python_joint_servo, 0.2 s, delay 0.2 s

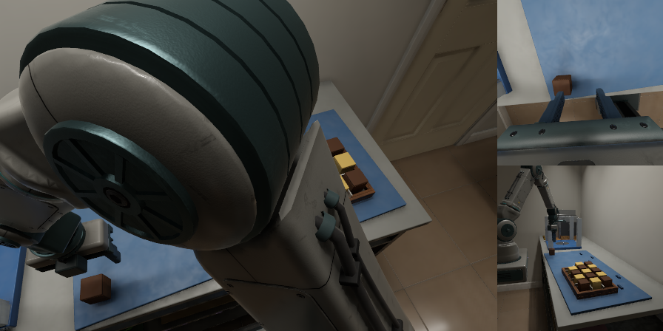R joints -35 28 18 112 -14 42 63, 368 349 146, 2 -1 -100, -2 -100 1, 54. Torso joints 536. Base. Camera 130 134 696, 54 -18 -82, -31 -95 1
arm.servo_j([-0.607, 0.486, 0.311, 1.954, -0.247, 0.731, 1.093])
arm.gripper.move(0.054)
torso.move(0.536)
base.move(0.000, 0.000, 0.000)

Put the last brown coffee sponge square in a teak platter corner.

arm.servo_j([-0.715, 0.636, 0.280, 1.871, -0.275, 0.673, 1.195])
